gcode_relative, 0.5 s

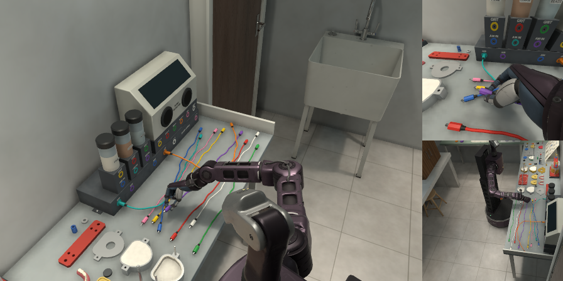R 551 -229 66, -5 60 -80, 100 1 -6, 3, tips 13 28 104, 13 49 105, 5 37 53, -9 35 47, -18 35 43. Base. Camera -97 304 1012, 51 -60 -62, -76 -65 0

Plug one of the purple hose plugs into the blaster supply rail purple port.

G91 G1 X26.7 Y0.6 Z5.6 A-0.1 B4.0 C-19.2 S0.0
